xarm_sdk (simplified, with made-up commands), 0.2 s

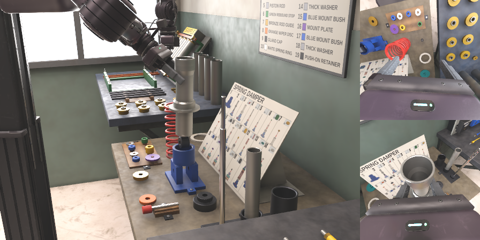R 433 -37 346, 74 -19 -64, -25 -97 0, 52. L 383 289 321, 0 0 -100, 0 100 0, 110. Base. Camera 424 -1138 575, 0 95 -31, 100 -1 -3
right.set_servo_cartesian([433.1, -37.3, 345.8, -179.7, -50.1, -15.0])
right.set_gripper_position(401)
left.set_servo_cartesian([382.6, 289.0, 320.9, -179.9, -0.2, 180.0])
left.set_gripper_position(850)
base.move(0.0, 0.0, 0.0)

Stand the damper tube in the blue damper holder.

right.set_servo_cartesian([432.0, -36.8, 326.6, -179.9, -50.5, -14.9])
right.set_gripper_position(301)
left.set_servo_cartesian([382.4, 288.9, 321.0, -180.0, -0.2, 180.0])
